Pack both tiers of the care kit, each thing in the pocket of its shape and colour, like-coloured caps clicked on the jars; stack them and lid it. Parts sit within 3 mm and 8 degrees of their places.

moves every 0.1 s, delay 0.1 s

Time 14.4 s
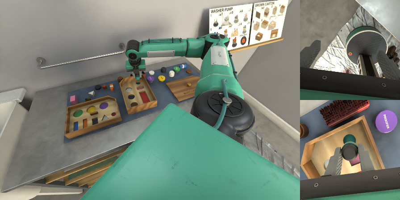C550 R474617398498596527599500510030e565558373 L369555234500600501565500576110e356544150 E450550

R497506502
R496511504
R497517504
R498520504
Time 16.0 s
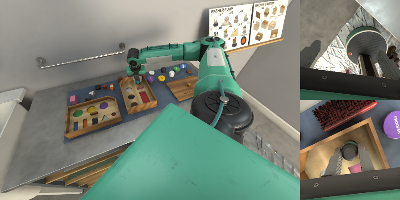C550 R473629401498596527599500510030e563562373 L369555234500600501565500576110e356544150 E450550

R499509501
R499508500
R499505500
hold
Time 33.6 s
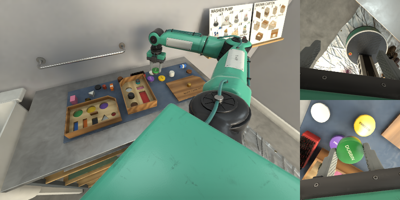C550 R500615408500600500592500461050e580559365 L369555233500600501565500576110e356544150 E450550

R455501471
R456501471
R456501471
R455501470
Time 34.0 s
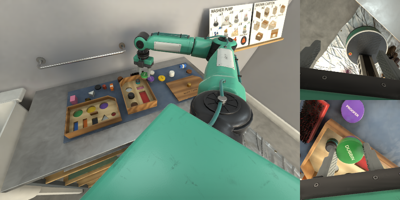C550 R481615395500600500592500461050e569561371 L369555233500600501565500576110e356543150 E450550

R455501470
R455501471e473501509
R455502471
R455501471
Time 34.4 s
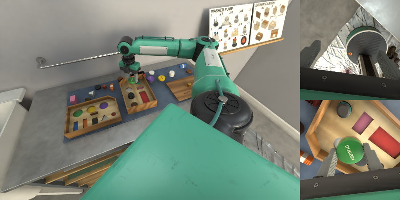C550 R462615382500600500592500461050e552563376 L369555233500600501565500576110e356543150 E450550

R456501471
R456501471
R456502471e465501503
R456502471e463500501
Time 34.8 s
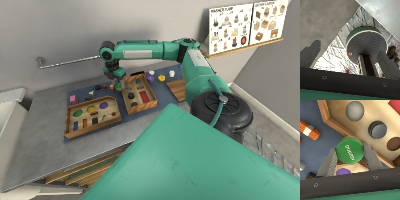C550 R443615369501600500592500461050e533565378 L369555233500600501565500576110e356543150 E450550

R456501471e463502499
R456501471e462502497
R455501471e461501495
R455501471e461500493
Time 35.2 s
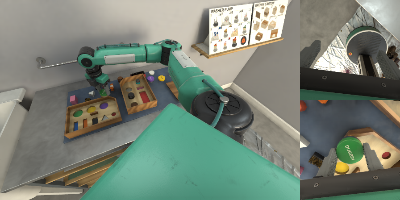C550 R425615356501600500592499461050e512567377 L369555234500600501565500576110e356543150 E450550

R456501471e461499491
R456501471e462500489
R456502471e463500487
R457504472e466499486
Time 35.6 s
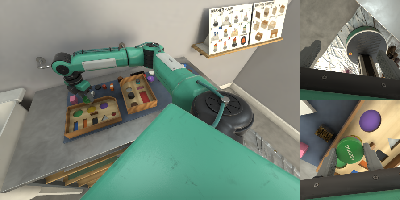C550 R406615343501600500592499461050e492568370 L369555234500600501565500576110e357543150 E450550

R460507474e468499485
R471510481
R483511489
R492508496
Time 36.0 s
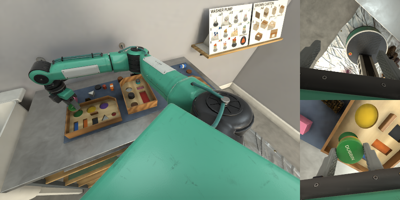C550 R394618334501600500592499461050e480569364 L370555234500600501565500576110e357543150 E450550

hold
hold
hold
hold
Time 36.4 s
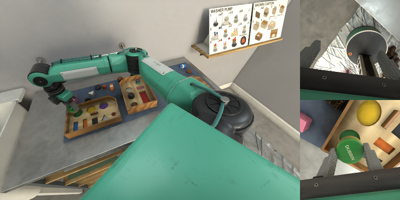C550 R393618334500600500592500461050e479569364 L370555234500600501565500576110e357543150 E450550

hold
hold
R498502501
R497503502
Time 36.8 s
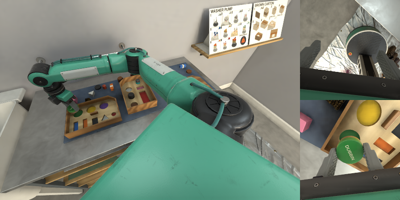C550 R393619334500600500592500461050e479569364 L370555234500600501565500576110e357543150 E450550

R496503502
R497502501
hold
hold
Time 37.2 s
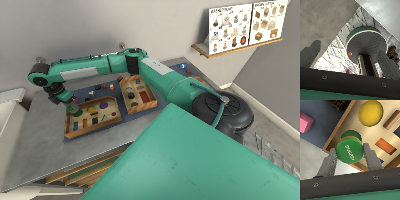C550 R393619335500600500592500461050e479569363 L370555234500600501565500576110e357543150 E450550

R499504500
R500507499
R500512499
R499514499
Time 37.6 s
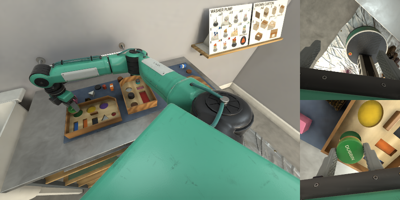C550 R393621334500600500592500461050e479571363 L370555234500600501565500576110e357543150 E450550

R498512499
R498509500
hold
hold
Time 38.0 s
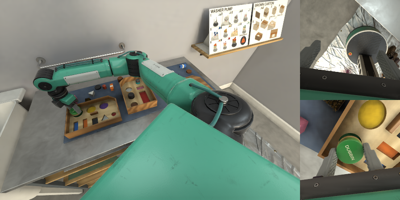C550 R393625334500600500592500461050e479572363 L370555234500600501565500576110e357543150 E450550

hold
R498502500
R498504500
R499506500
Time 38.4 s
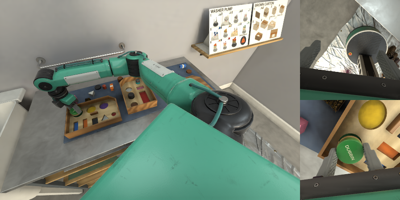C550 R393625334500600500592500461050e479573363 L370555234500600501565500576110e357543150 E450550

R499507500
R498507500
R498508500
R499509500
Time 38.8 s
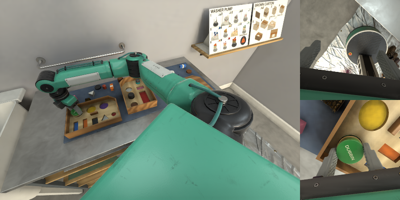C550 R393628334500600500592500461050e479574363 L370555234500600501565500576110e357543150 E450550

R499509500
R498506500
hold
hold
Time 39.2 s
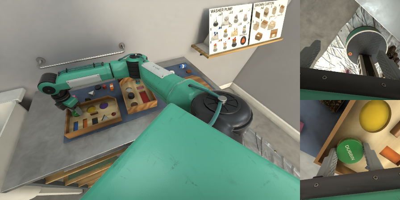C550 R393630334500600500592500461050e479575363 L370555234500600501565500576110e357543150 E450550

hold
R499502500500500500515
R499502500500500500509
hold
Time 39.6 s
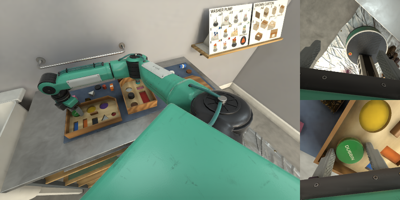C550 R393630334500600500592500461059e480575363 L370555234500600501565500576110e357543150 E450550

hold
R498498500
R498491500
R497482501500497500500e505486506
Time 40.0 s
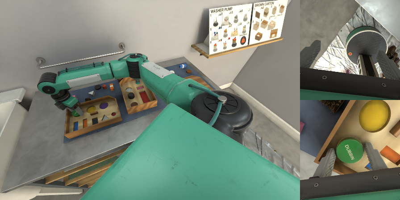C550 R393628334500600500592500461059e479574363 L370555234500600501565500576110e357543150 E450550

R494474503500492500500e503479506
R492476504500487500500
R491487505500485499500
R490496508500484499500
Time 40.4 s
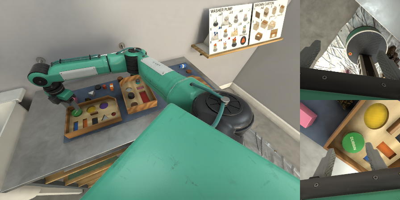C550 R391618336500600500597500478059e477568363 L370555234500600501565500576110e357543150 E450550

R488500511500483500500
R486501514500483500500
R485502519500483500500
R483502523500483500500
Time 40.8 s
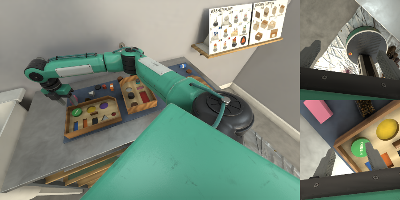C550 R386618342500600500600500504059e474567361 L370555234500600501565500576110e357543150 E450550

R481502527500483500500
R480502529500484500500
R481502531500484500500
R484502527500486500500
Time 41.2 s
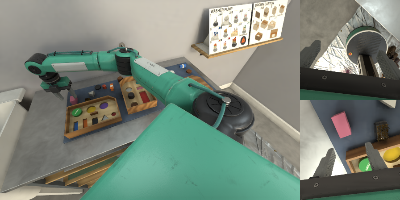C550 R378618354501600499596500528059e468566357 L370555234500600501565500576110e357543150 E450550

R488502518501491500500
R492502510501495500500
hold
R498501502
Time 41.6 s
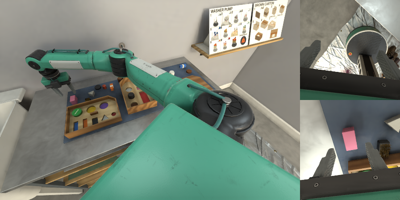C550 R375618359501600499593500537059e465565354 L370555234500600501565500576110e357543150 E450550

hold
hold
hold
R498506500500500500485e508497507
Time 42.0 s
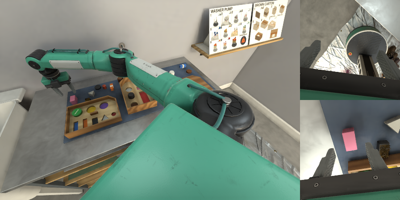C550 R375618360500600500593500537059e465565354 L370555234500600501565500576110e357543150 E450550

R498510500e509499507
R498513500e510501507
R498516500
R498516500500499500500
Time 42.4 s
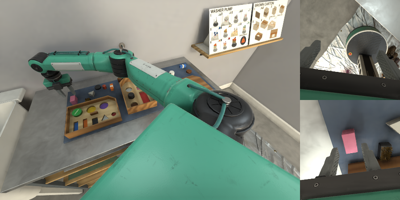C550 R375623360500600500593500537044e465567354 L370555234500600501565500576110e357543150 E450550

R498516500
R498517500
R498518500
R498516500
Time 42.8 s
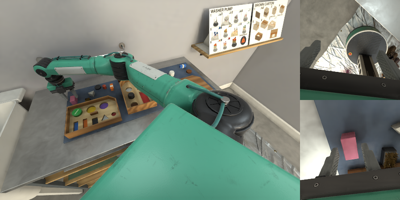C550 R375629359500600500592500538044e465570353 L370555234500600501565500576110e357543150 E450550

R498512501
R498507501
hold
R498502500
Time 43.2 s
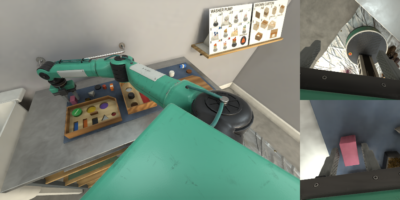C550 R375632360500600500592500538044e465572353 L370555234500600501565500576110e357543150 E450550

hold
R498502500500500500471
hold
hold
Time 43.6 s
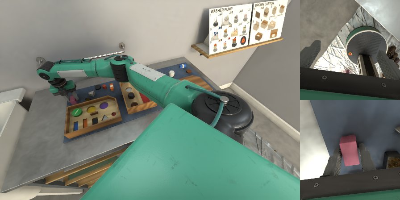C550 R375632359500600500592500538027e465572353 L370555234500600501565500576110e357543150 E450550

hold
R498500500
R499493501
R500484501500501500500
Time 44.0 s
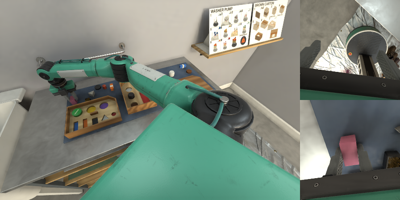C550 R375631359500600500592500538027e466571353 L370555234500600501565500576110e357543150 E450550

R507472503500505500500
R516464505500508500500
R527469508499513500500e536483529
R536480510499516499500e542488530
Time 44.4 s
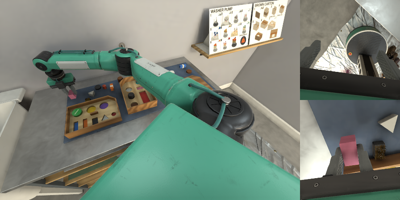C550 R383617362499600500596501526027e474565361 L370555234500600501565500576110e357543150 E450550

R540492511500518499500e548493529
R540498511500519499500
R540501511499519499500
R540502511499518500500
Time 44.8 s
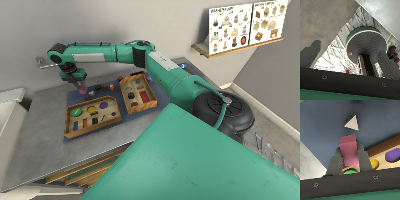C550 R401614367500600500600500499027e491564371 L370555234500600501565500576110e357543150 E450550

R540502511500518500500
R540502511500519499500
R540502511499519499500
R540502511499518499500e549497510
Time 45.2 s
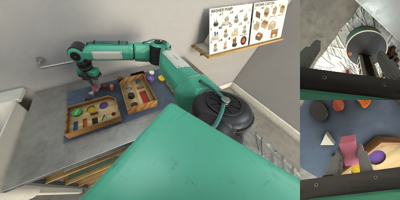C550 R419614372499600500596501471027e510566376 L369555234500600501565500576110e357543150 E450550

R539502511500518499500e550494508
R539501511500518499500
R540501511500518500500
R540501511500518500500
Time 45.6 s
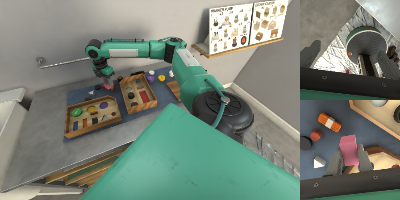C550 R437614377499600500584501446027e528564379 L369555234500600501565500576110e357543150 E450550

R540502511499518499500
R539502511499518499500
R539501511500518500500
R540501511500518500500
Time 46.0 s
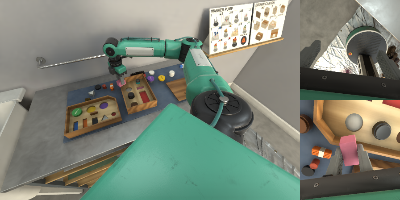C550 R455614382499600500566500425027e546564377 L369555233500600501565500576110e356543150 E450550

R540503511500518499500
R539507511500518499500
R536516511500517500500
R532525509500515500500e538495487
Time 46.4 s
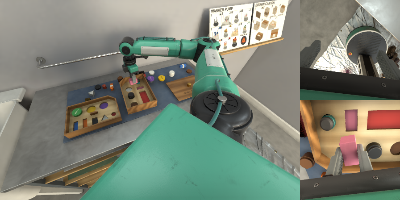C550 R472618387499600500543500410027e562563374 L369555234500600501565500576110e356543150 E450550

R520525506500509499500
R507521502500504499500
R500513500
hold
